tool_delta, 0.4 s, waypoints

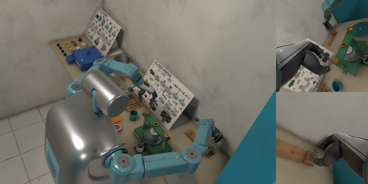R 552 1150 858, 0 100 0, 95 0 30, 44, tips 16 17 124, 23 76 125, 6 77 125. L 144 987 997, 0 100 0, -100 0 -7, 44, tips 16 -17 124, 24 -76 126, 6 -76 125. Base. Camera 1264, 7 68 73, 100 -10 0

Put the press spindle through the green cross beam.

R501502546500501499499t500500500i500501500m500500500 L500500500500500500499i500500500 B500500500
